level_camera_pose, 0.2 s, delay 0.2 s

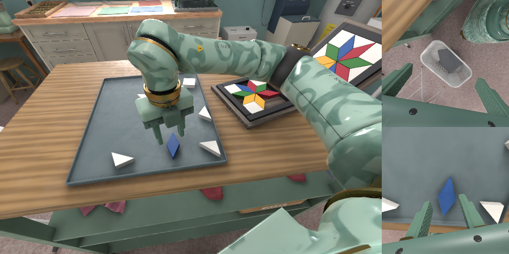R -52 321 261, 1 100 0, 89 -1 45, 47. L -378 229 -44, 0 100 1, 68 1 -73, 110. Base. Head -28 48. Camera 1310, 0 74 67, 100 0 0
R487580315501600500589499545047 L405557239500600501568501427110 B500500500 E500500

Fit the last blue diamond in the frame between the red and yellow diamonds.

R487582315
